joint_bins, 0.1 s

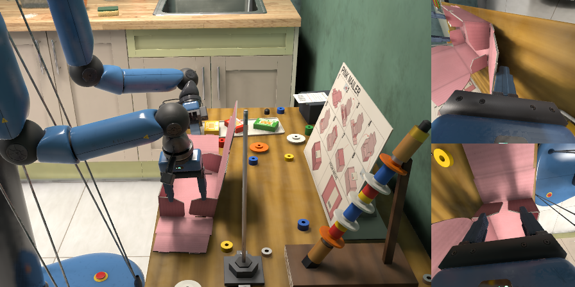R joints -12 -1 102 9 -95 -78, 438 -100 75, 8 18 -98, -100 -3 -8, 69. L joints 30 -1 82 48 -94 -26, 425 224 38, 22 -72 -65, -1 67 -74, 0. Torso joints 687. Base. Camera 600 -1089 753, -8 88 -48, 100 8 -2

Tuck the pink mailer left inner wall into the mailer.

128 128 128 128 128 128 189 124 125 135 126 128 134 0 128 128 128 128
